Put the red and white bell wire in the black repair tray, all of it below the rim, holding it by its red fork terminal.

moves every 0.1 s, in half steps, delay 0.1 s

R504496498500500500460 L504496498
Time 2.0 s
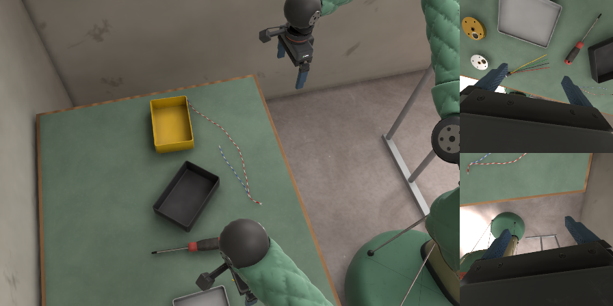C560 R541729448500600500464500593110e644681521 L504737307500600500464500593110e596702221

R500500485500502500460
R494508464500506500460
R485516439500512500460
R479524418500516500460
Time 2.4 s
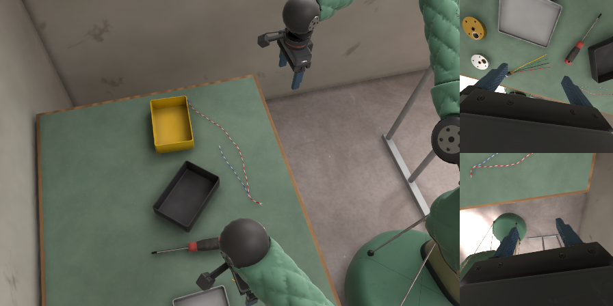C560 R540730443501600500467500595065e641680520 L505737307500600500464500593110e596702221

R476530406500518500467e419458456
R476534402498518501500e419450445
R476536400499520503500
R476540402499520503500
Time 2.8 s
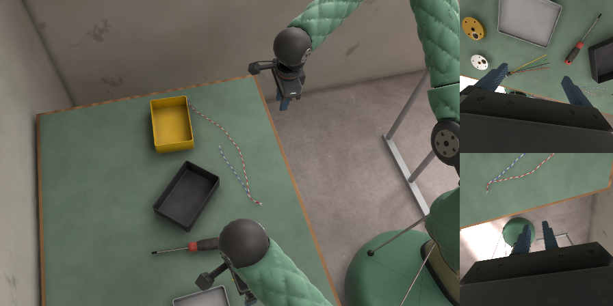C560 R534738423501600501481500598024e627671511 L504737307500600500464500593110e596702222

R478544405498520501500
R478548405498520501500 L503498501
R478554410498518501500
R478560412499518503500
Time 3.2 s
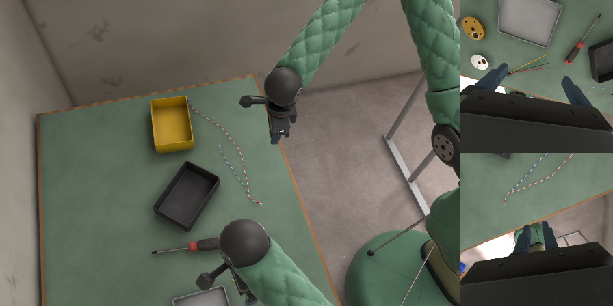C560 R529748402501600501496499600024e611659496 L504737307500600500464500593110e596701222

R479566418499520503500e406492426
R481572423498520501500e400514438
R483580433496520502500e400536453
R488588444499520503500e406544457
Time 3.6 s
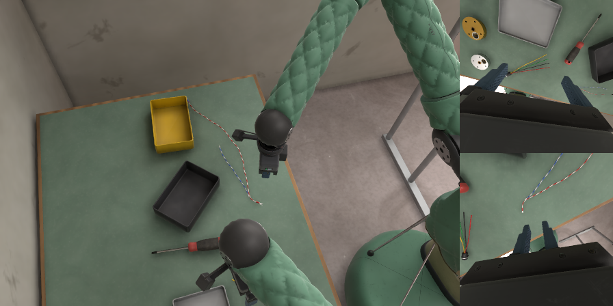C560 R524764385501600501510499599024e594656480 L504737307500600500464500593110e596701222

R490590456498518501500e414550464 L504496498
R495576472498514501500e430554482
R500560485499512503500e446544486
R502546495499510503500e463526483
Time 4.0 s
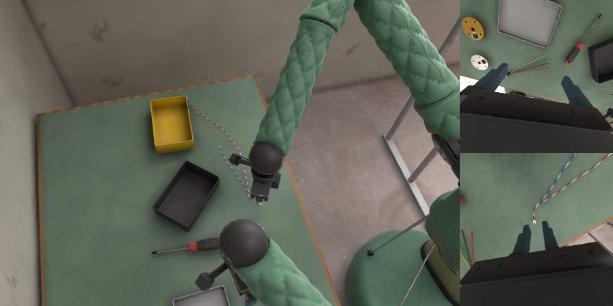C560 R522782377501600501523499597024e578665474 L504737307500600500464500593110e596701222

R503526497
hold
R502500499
hold
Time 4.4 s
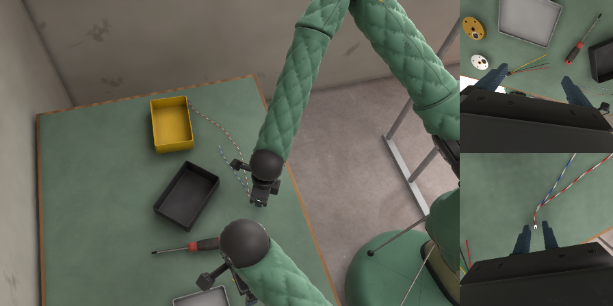C560 R522788376500600500526500597024e574667472 L505737307500600500464500593110e596701221

hold
R502496499
hold
R504492498
R504492498
hold
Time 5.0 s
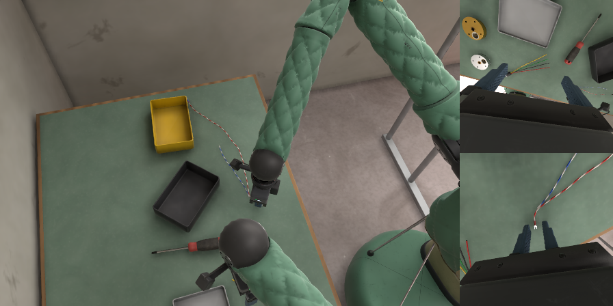C560 R522788376500600500526500597024e574667472 L504737307500600500464500593110e596701222

hold
R502498499500504500500
R502504499500508500500
R504508498500510500500
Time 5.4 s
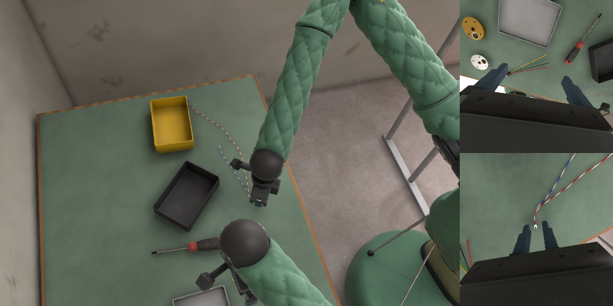C560 R522788376500600500527500596024e575667472 L504737307500600500464500593110e596701222

R504508498500512500500
R502508499500512500500
R502508499500512500500e480518493
R502508499500510500500e478526500
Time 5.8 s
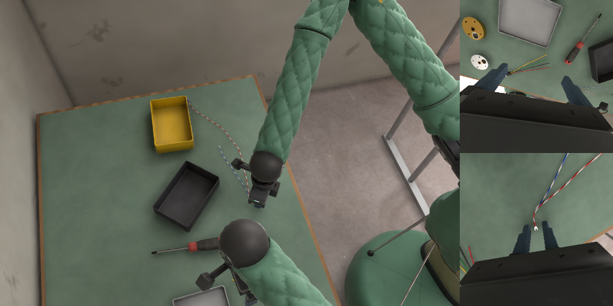C560 R522790376500600500535500594024e574667471 L504737307500600500464500593110e596701222

R502508499500506500500e477528503
R502508499e478526500
R502496499e488506492
hold
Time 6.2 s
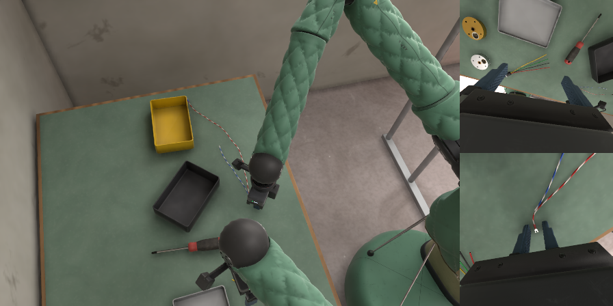C560 R522792376500600500540500592024e572671473 L504737307500600500464500593110e596701222

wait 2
R504496498
hold
R504496498500500500476
hold
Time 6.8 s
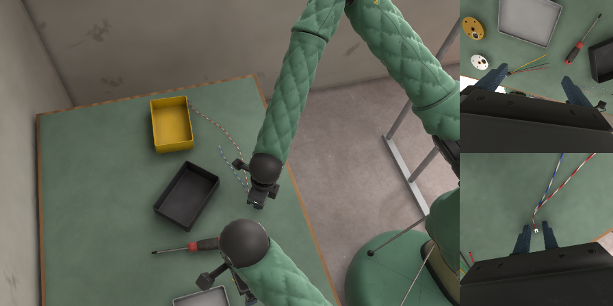C560 R522792376500600500539500592024e572670472 L504737307500600500464500593110e596701222

hold
R502496499
hold
hold
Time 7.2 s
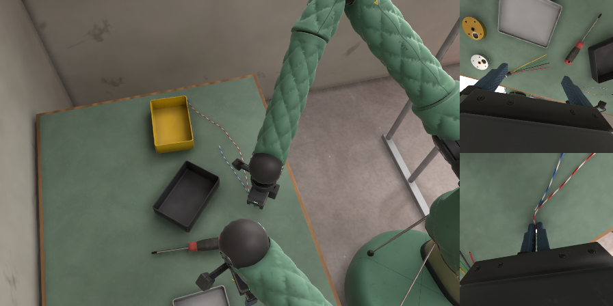C560 R522792376500600500539500592005e572670472 L504737307500600500464500593110e596701222

hold
hold
R502484499500502500500
R501470502500506500500
R500446506501510502500
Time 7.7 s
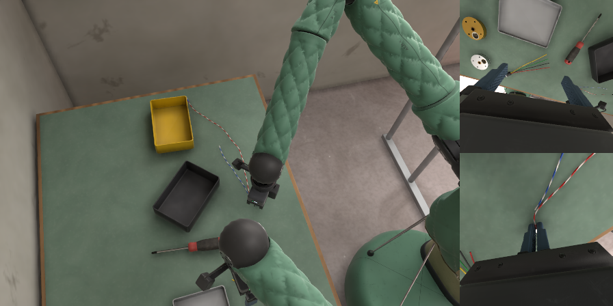C560 R522791376500600500540500592005e572670473 L504737307500600500464500593110e596701222

R496426512501512502500
R492410523500514500500
R485402532500518500500
R480402541501520502500
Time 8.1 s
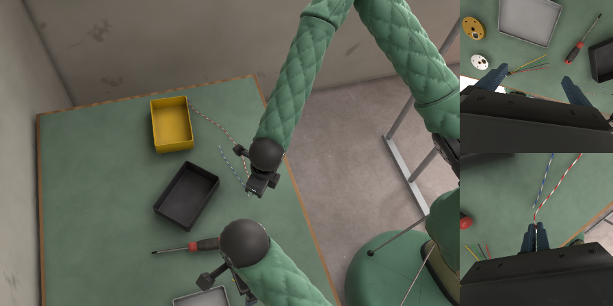C560 R521776379500600500548500588005e580666478 L505737307500600500464500593110e596701221

R478404546502520504500
R476406551500520504500
R473408555500520504500
R474412556500518504500
